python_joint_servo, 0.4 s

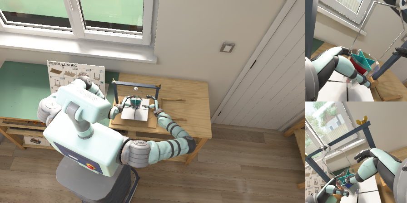R joints 46 51 -82 89 58 26 69, 479 -78 235, -1 97 -25, 99 3 10, 60, tips 13 3 105, 20 76 105, 5 75 105. L joints 70 19 -127 84 -1 -87 -111, 484 7 154, 51 -81 -29, -85 -53 0, 81, tips 13 11 103, 20 -89 104, 5 -90 105. Torso joints 411. Base. Camera -264 -364 1486, 51 16 -84, 41 -91 7
right.servo_j([0.811, 0.895, -1.424, 1.554, 1.014, 0.460, 1.207])
right.gripper.move(0.060)
right.move_thumb(0.013, 0.003, 0.105)
right.move_index(0.020, 0.076, 0.105)
right.move_middle(0.005, 0.075, 0.105)
left.servo_j([1.219, 0.335, -2.223, 1.469, -0.009, -1.518, -1.944])
left.gripper.move(0.081)
left.move_thumb(0.013, 0.011, 0.103)
left.move_index(0.020, -0.089, 0.104)
left.move_middle(0.005, -0.090, 0.105)
torso.move(0.411)
base.move(0.000, 0.000, 0.000)

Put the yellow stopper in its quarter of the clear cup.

right.move_middle(0.006, 0.075, 0.105)
left.servo_j([1.220, 0.352, -2.224, 1.492, -0.013, -1.530, -1.942])
left.move_thumb(0.013, 0.010, 0.103)
